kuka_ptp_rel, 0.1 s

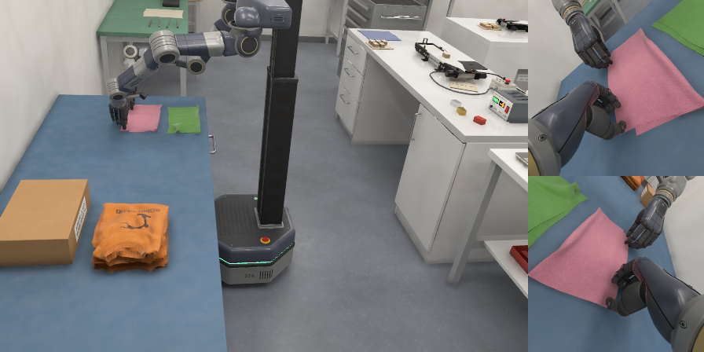R joints 16 40 -20 55 51 -88 -84, 549 -140 816, 1 3 -100, 11 99 3, 31, tips 15 24 124, 21 70 125, 4 70 125, -13 68 122, -28 70 109. L joints 14 85 -141 51 -2 41 82, 561 63 815, 1 -3 -100, -10 99 -3, 29, tips 15 -25 124, 21 -68 125, 4 -70 125, -13 -68 122, -28 -70 109. Torso joints 610. Base. Camera 296 1975 1727, -16 -84 -52, -99 14 7

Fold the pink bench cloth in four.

R: PTP_REL {A1 -0.01, A2 -0.13, A3 -0.01, A4 0.21, A5 -0.03, A6 0.00, A7 0.08}
R: GRIP(26.2)
R: SET_thumb({thumb_x 0.2, thumb_y 4.2, thumb_z -0.8})
R: SET_index({index_x 0.0, index_y -1.6, index_z -0.4})
R: SET_ring({ring_x 0.0, ring_y -2.4, ring_z 0.0})
R: SET_little({little_x -0.1, little_y -2.6, little_z 0.0})
L: PTP_REL {A1 -0.01, A2 0.06, A3 0.01, A4 0.09, A5 0.00, A6 -0.06, A7 0.04}
L: GRIP(2.9)
L: SET_thumb({thumb_x -0.1, thumb_y -2.3, thumb_z -0.9})
L: SET_index({index_x 0.0, index_y 1.9, index_z -0.5})
L: SET_middle({middle_x 0.5, middle_y 1.3, middle_z -0.6})
L: SET_ring({ring_x 0.0, ring_y 0.9, ring_z 0.0})
L: SET_little({little_x 0.5, little_y 0.9, little_z 0.0})
